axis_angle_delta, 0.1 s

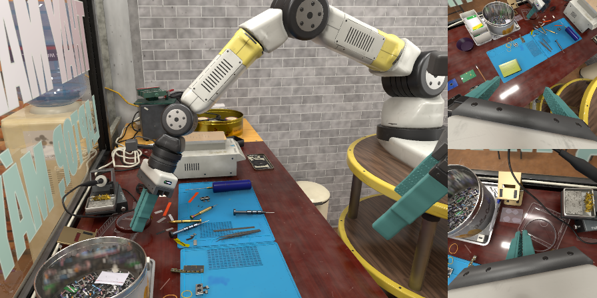R 821 -13 791, 42 17 -89, 39 -92 0, 5. L 434 327 996, 35 -35 -87, -71 -71 0, 110. Camera 717 689 1221, -13 -93 -34, -99 14 -1

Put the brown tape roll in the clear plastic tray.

right position: 1.0 -0.4 -0.2; rotation: 0.51 -0.86 0.05 0.6; gripper: 0.5
left position: 0.0 0.0 0.0
